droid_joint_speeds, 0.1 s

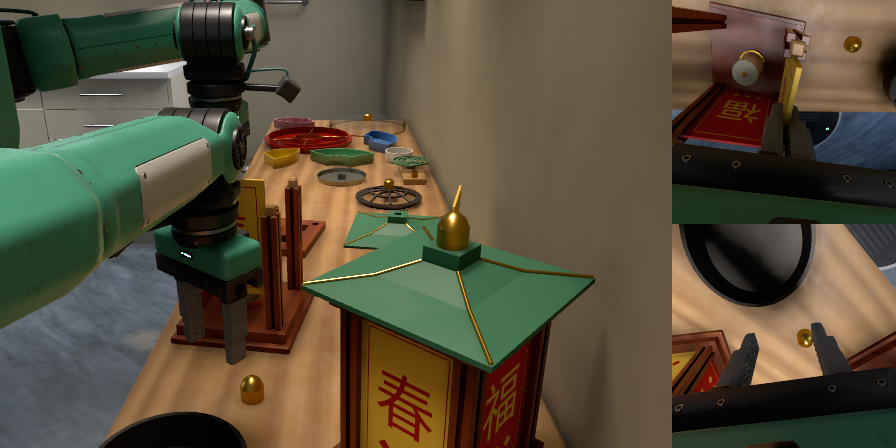R joints 89 41 -95 123 -94 85 -148, 459 -135 130, 0 1 -100, -77 64 1, 56. L joints 98 32 -89 122 98 -90 -100, 442 72 217, 0 0 -100, -18 -98 0, 3. Torso joints 595. Base. Camera 582 -688 472, 1 93 -36, 100 -1 0

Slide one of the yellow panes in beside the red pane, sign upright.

[0.00, 0.00, 0.00, 0.00, 0.00, 0.00, 0.00, 0.49, -0.11, 0.00, -0.08, 0.02, -0.15, 0.07, 0.01, 0.94, 0.000, 0.000, 0.000, 0.00]
